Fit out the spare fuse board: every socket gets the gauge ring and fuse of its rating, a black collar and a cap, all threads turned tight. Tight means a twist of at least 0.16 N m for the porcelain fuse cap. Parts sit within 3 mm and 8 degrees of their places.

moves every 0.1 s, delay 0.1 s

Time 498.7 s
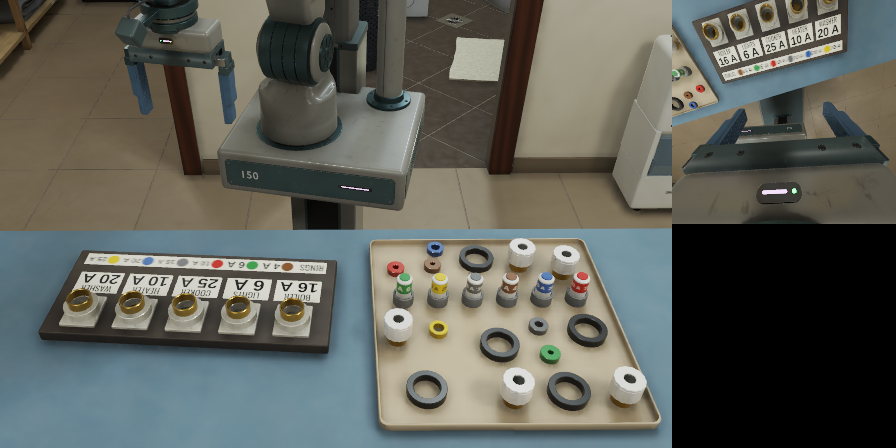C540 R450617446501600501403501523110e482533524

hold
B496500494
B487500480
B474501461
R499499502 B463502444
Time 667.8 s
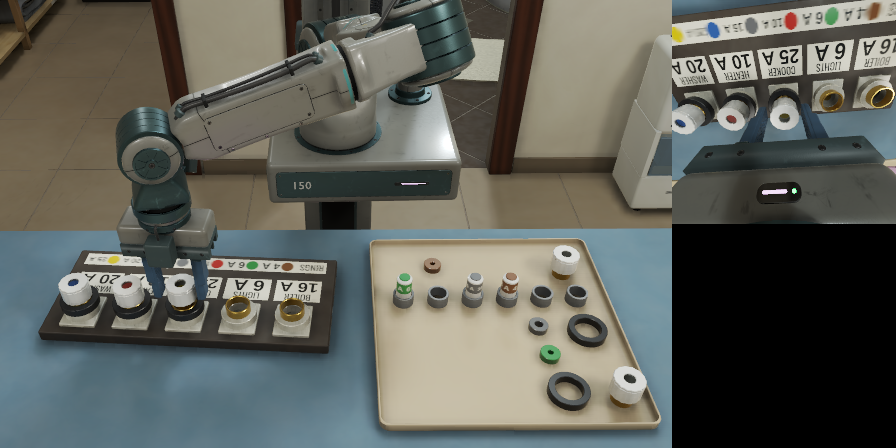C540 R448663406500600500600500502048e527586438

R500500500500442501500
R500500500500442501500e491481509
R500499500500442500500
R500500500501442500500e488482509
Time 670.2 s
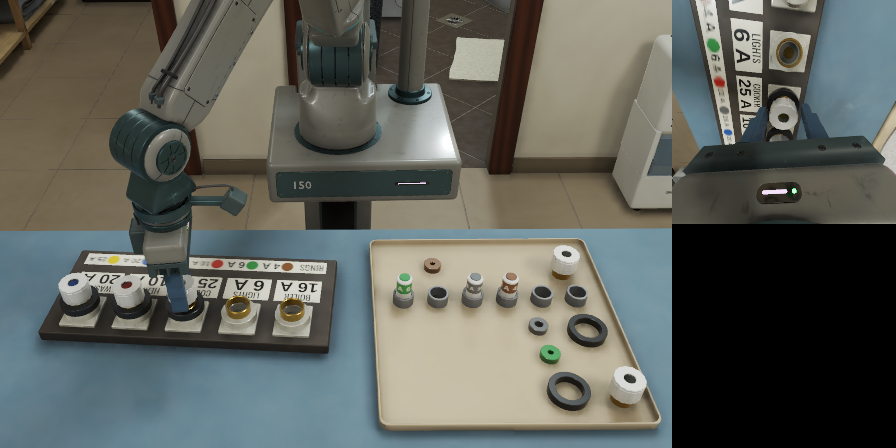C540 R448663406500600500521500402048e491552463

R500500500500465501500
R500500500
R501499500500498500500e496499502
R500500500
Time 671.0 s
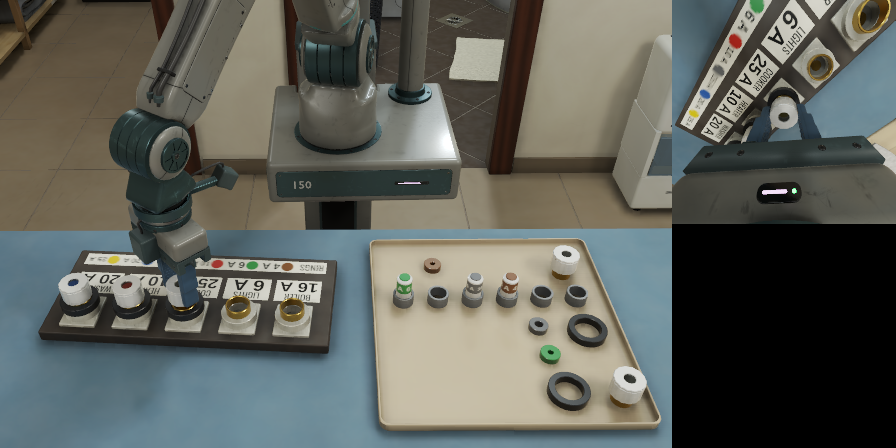C540 R448663406500600500567500426036e486551466

R500500500500512500500
R500500500500533499500
R500500500500550499500
R500500500499557500500e516504492
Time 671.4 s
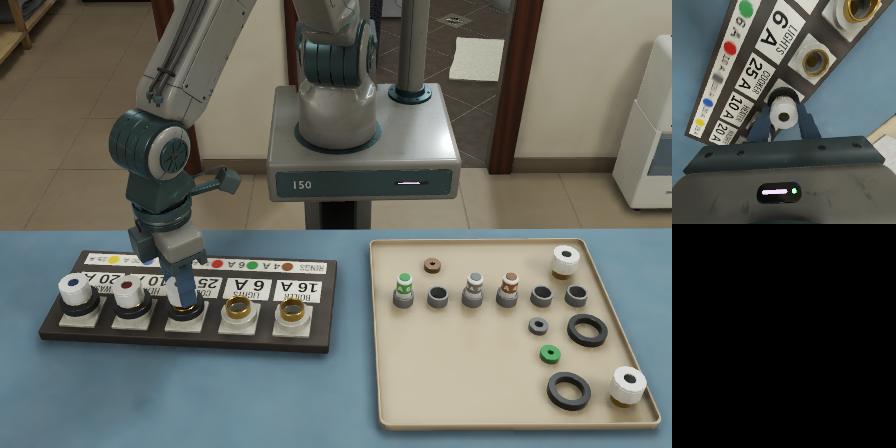C540 R448663406500600500551500414036e487551465

R500500500499558500500
R500500500499557500500
R500501499499557499500
R500501499499557499500e517506490
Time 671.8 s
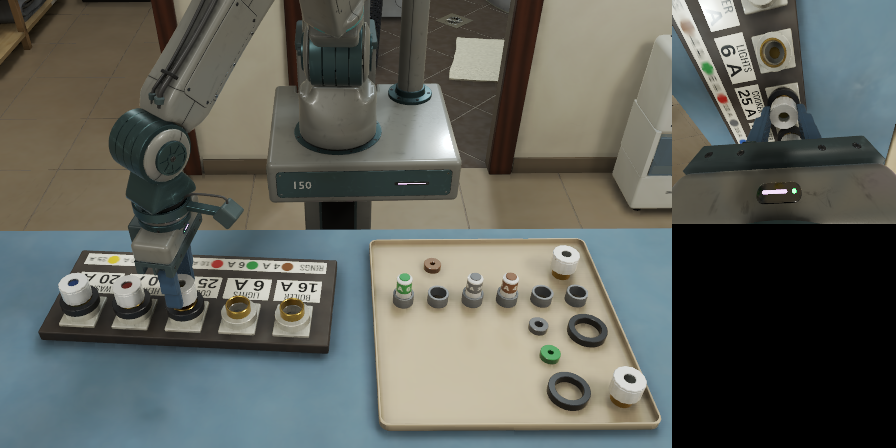C540 R448663406500600501473501404036e493553462

R500501499499558500500
R500501499499558500500
R500501499499557500500
R500501499499557500500e518510490
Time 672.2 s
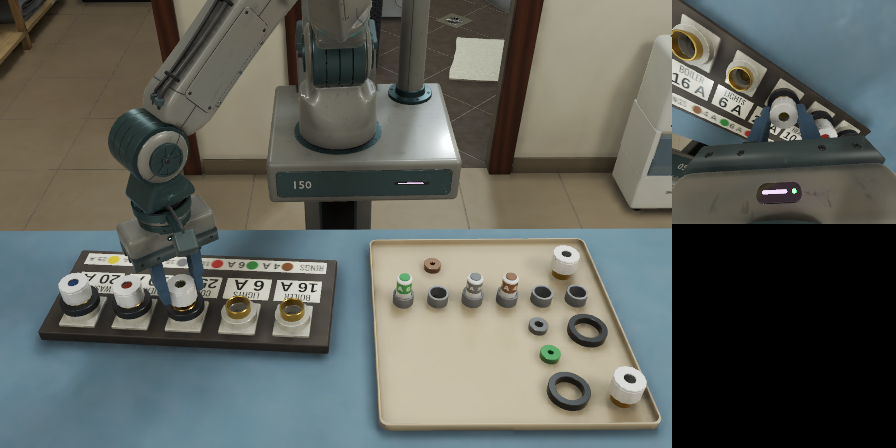C540 R448663406501600501412501453036e500555458

R499501499499558500500
R499501499499558501500
R499501499500557500500e518512488
R499501499500557500500
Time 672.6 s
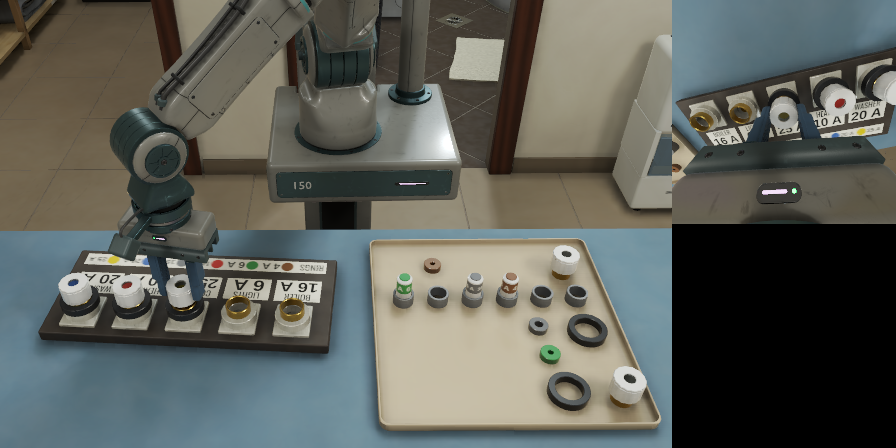C540 R448663406501600500405500531036e507559454

R499501499500557500500
R499501499499558500500e518517488
R499501499500558500500
R499501499500558500500
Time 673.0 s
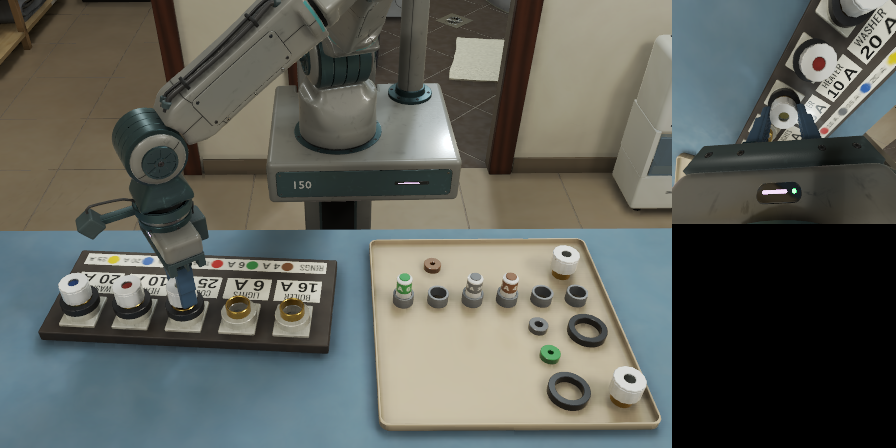C540 R448663406501600500457500590036e514565449

R499501500499557500500
R498501500500557500500e515519488
R498501500500557500500
R499501500500558501500
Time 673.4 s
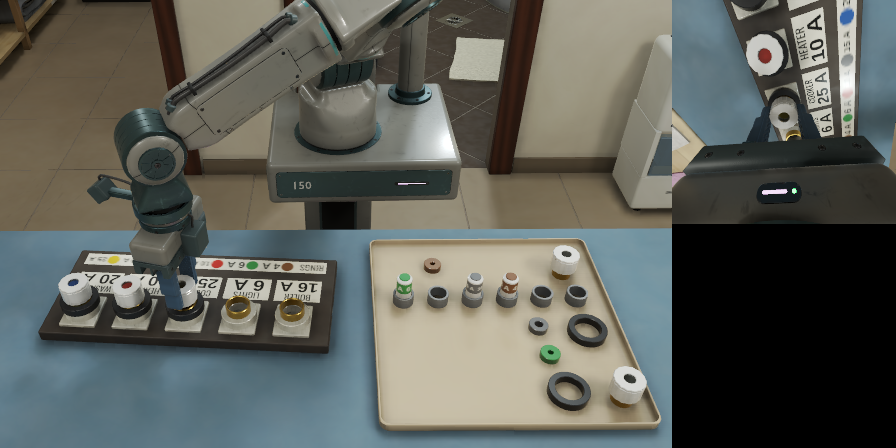C540 R448663406501600500535500594036e520572445

R499501500500558501500e514520491
R499501501500558500500
R499501501500557500500e510521491
R499501501500557500500
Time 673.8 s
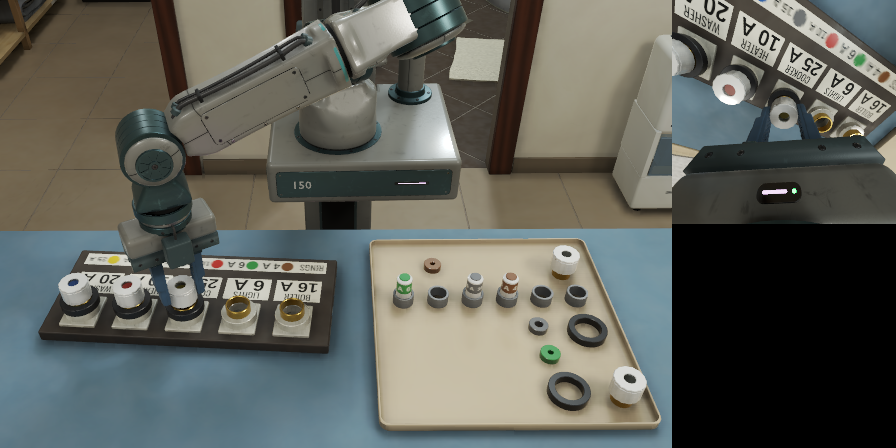C540 R448663406500600500592500539036e524580441

R499501501500558500500
R499501501500558500500e508520492
R499501501500557500500
R500501501500557500500
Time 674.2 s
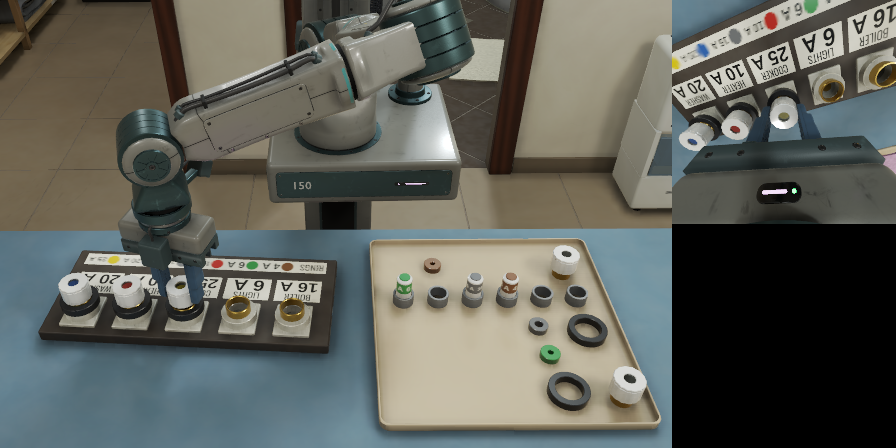C540 R448663406500600500592500460036e528588438

R500501501500546500500e505515495
R500501501500524500500
R500501500500507500500
hold
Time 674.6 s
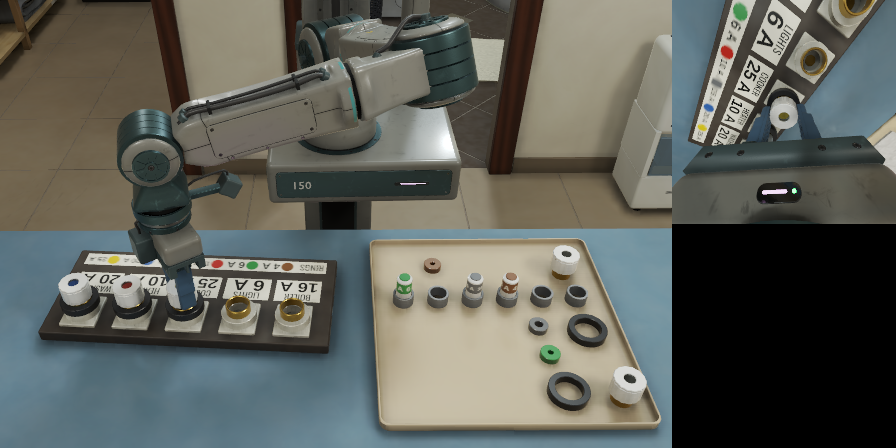C540 R447664406500600500552500415036e530593436

hold
R500501500500500500512
hold
hold
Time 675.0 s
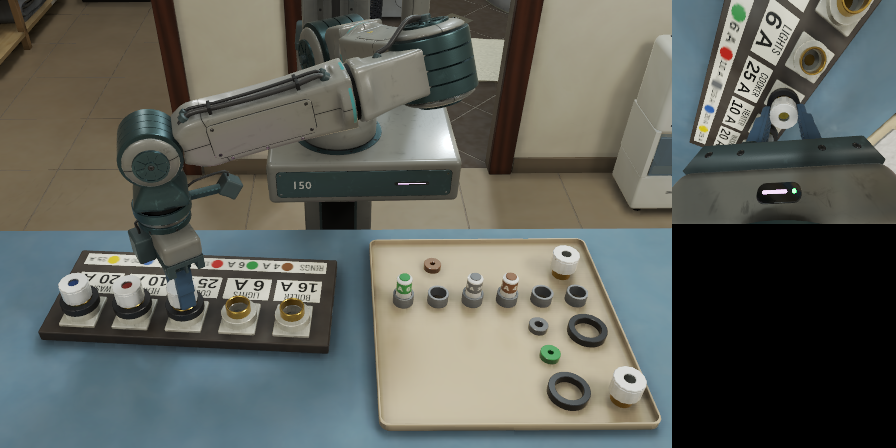C540 R447664406500600500552500414037e529593436

hold
R500500501500488500500
R500500500500466500500
R500499500500449500500e496485505
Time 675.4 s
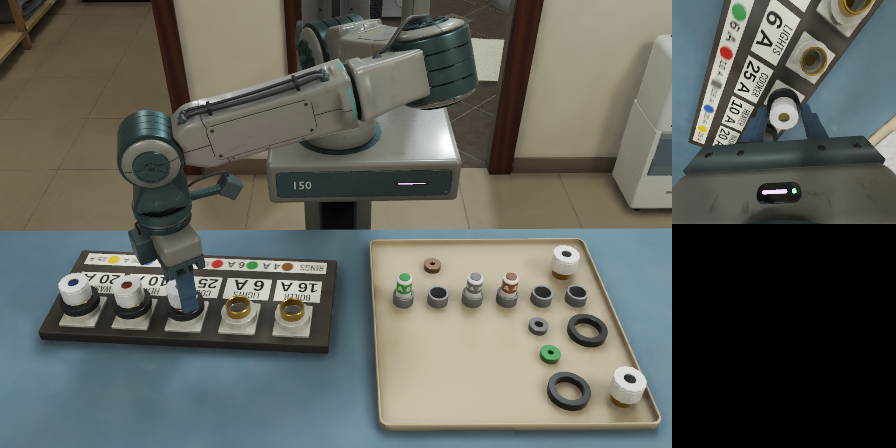C540 R447664406500600500556500417048e529593436

R500499500500443500500
R500500500500443501500e495484506
R500500500500443500500
R500500500500442500500e492482508
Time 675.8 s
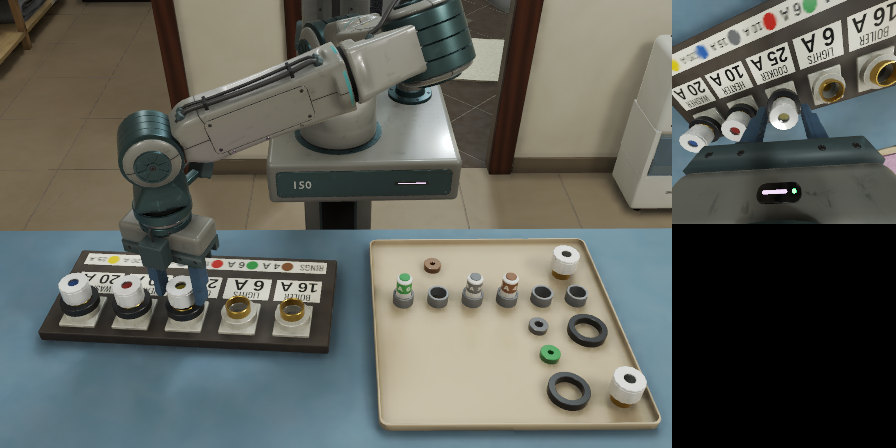C540 R448664406500600500597500478048e527586438

R499499500500442500500
R500499500500442500500e491482509
R500499500500443500500
R500500500500443501500
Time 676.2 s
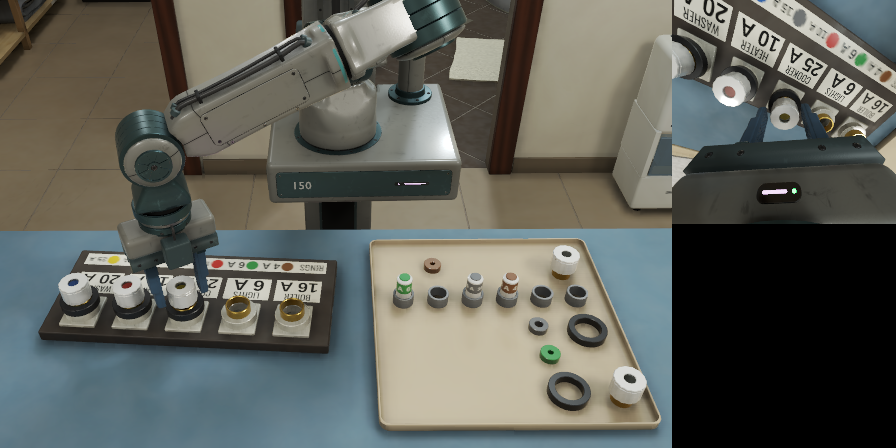C540 R447664406500600500583500556048e524578442

R499500500500443501500e489481510
R500500500500442500500
R500500500501442500500e486483509
R500499501501442500500
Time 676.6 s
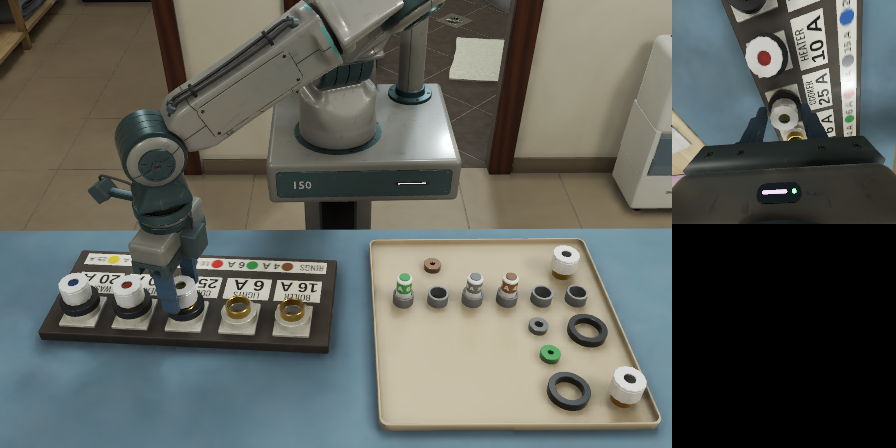C540 R448664406500600500517500599048e519571446

R501499500500443501500e486484511
R500499500500443500500
R500500500500443500500
R499500500500442500500e484487511
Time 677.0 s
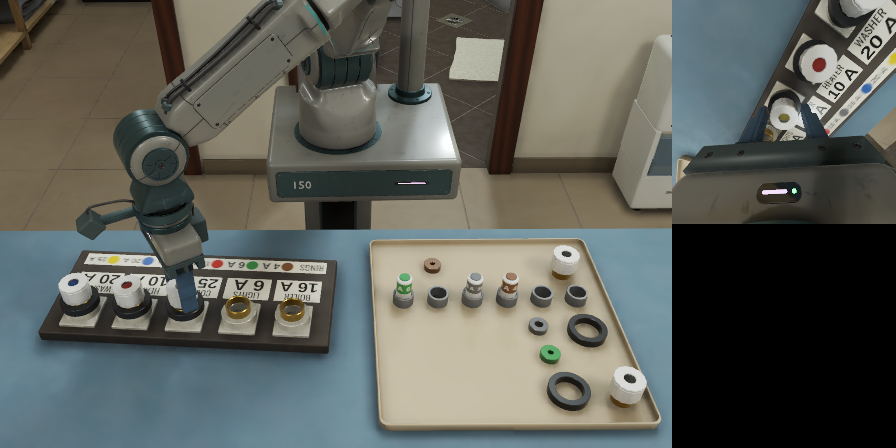C540 R448664406500600500440500580048e512564450

R500500500500442501500
R500499500500443501500
R500499500500443501500
R500500500501443500500e484491509
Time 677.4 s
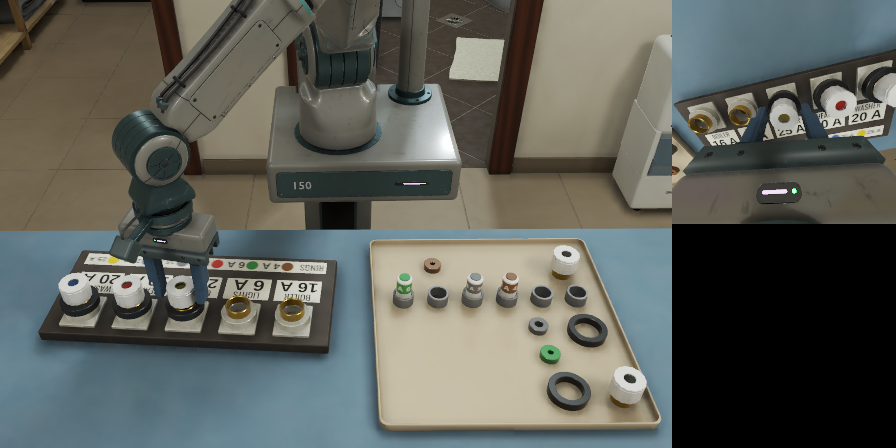C540 R448664406500600500401500512048e505559455

R500500500501442500500
R500500500501442500500
R499499500500443501500
R500499500500443501500e486494509
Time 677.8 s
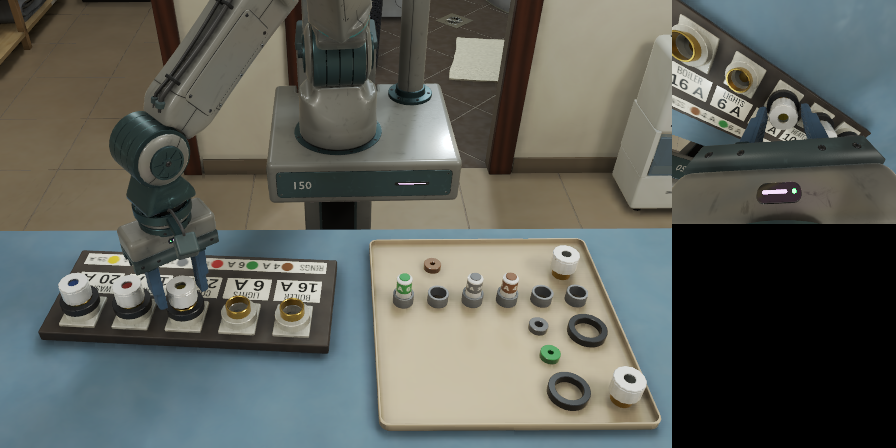C540 R448664406500600500423501436048e498555459

R501500500500443500500
R500500500500443500500
R500500500500443500500
R500499500500442500500e487496507
